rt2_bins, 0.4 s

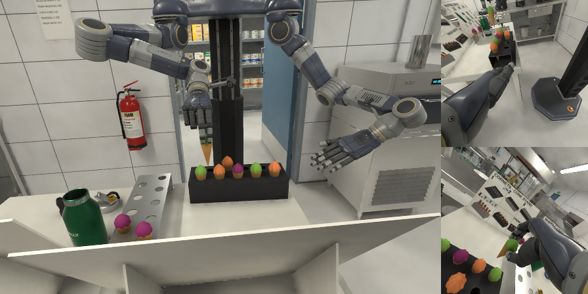R 471 -104 200, 39 0 -92, 92 -1 39, 27, tips 15 25 124, 24 66 126, 7 67 126, -10 42 58, -22 41 52. L 384 320 58, -44 -14 -89, -25 97 -3, 28, tips 55 -104 74, 26 -141 101, 5 -154 102, -17 -145 97, -40 -123 85. Base. Camera 1067 -94 434, -91 4 -40, 7 100 -4

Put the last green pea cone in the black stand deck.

0 91 193 129 128 127 142 223 128 128 128 128 128 128 128 128 128 128 128 128 128 128 128 128 128 128 128 128 128 180 128 128 128 128 128 128 128 128 128 128 128 128 128 128 128 128 128 128
